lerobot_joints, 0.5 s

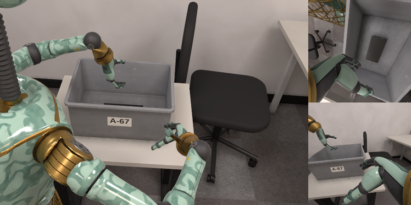R joints 41 62 138 96 113 54 -172, 407 -152 236, -28 69 -67, 94 35 -3, 81, tips 13 -10 103, 18 89 104, 3 89 106. L joints 66 38 125 100 59 86 71, 504 152 258, 87 8 -48, 41 41 81, 64, tips 13 -1 105, 18 -78 106, 4 -78 106. Torso joints 685. Camera -133 -598 991, 55 50 -66, 72 -69 7
{"right_j1.pos": 40.7, "right_j2.pos": 62.2, "right_j3.pos": 137.6, "right_j4.pos": 96.3, "right_j5.pos": 112.8, "right_j6.pos": 54.2, "right_j7.pos": -172.1, "right_grip.pos": 100, "right_thumb_x.pos": 12.7, "right_thumb_y.pos": -10.4, "right_thumb_z.pos": 103.3, "right_index_x.pos": 17.8, "right_index_y.pos": 88.7, "right_index_z.pos": 103.9, "right_middle_x.pos": 3.4, "right_middle_y.pos": 89.2, "right_middle_z.pos": 105.7, "left_j1.pos": 66.2, "left_j2.pos": 38.2, "left_j3.pos": 124.6, "left_j4.pos": 99.9, "left_j5.pos": 59.3, "left_j6.pos": 85.7, "left_j7.pos": 70.9, "left_grip.pos": 79, "left_thumb_x.pos": 12.6, "left_thumb_y.pos": -1.2, "left_thumb_z.pos": 104.7, "left_index_x.pos": 17.6, "left_index_y.pos": -77.6, "left_index_z.pos": 105.9, "left_middle_x.pos": 3.8, "left_middle_y.pos": -77.9, "left_middle_z.pos": 105.6, "t1.pos": 685.1}

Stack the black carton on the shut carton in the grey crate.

{"done": true}
